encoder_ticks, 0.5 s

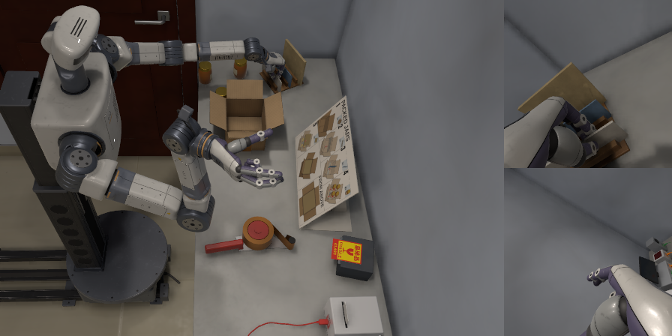R joints 67 11 2 121 -20 -93 97, 561 -362 698, 98 9 16, 10 -99 -5, 96, tips 15 -12 123, 24 105 124, 6 106 125, -10 40 66, -22 39 60. L joints 45 40 -28 50 30 -48 25, 706 531 67, 9 5 -99, -89 -44 -10, 0, tips 15 -37 125, 24 -51 126, 6 -52 126, -10 -40 66, -22 -39 59. Torso joints 748. Base. Camera 428 -998 1550, 8 57 -81, 100 -5 7
2816,2177,2074,3419,1816,989,3150,96,15,-12,123,24,105,124,6,106,125,-10,40,66,-22,39,60,2564,2498,1730,2620,2386,1497,2336,0,15,-37,125,24,-51,126,6,-52,126,-10,-40,66,-22,-39,59,748,0,0,2048

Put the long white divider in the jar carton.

2814,2177,2074,3420,1816,990,3150,96,15,-12,123,23,106,124,6,106,125,-10,40,66,-21,39,60,2572,2524,1724,2674,2398,1448,2350,0,16,-50,120,22,-44,124,6,-48,123,-10,-40,61,-20,-40,56,749,0,0,2048
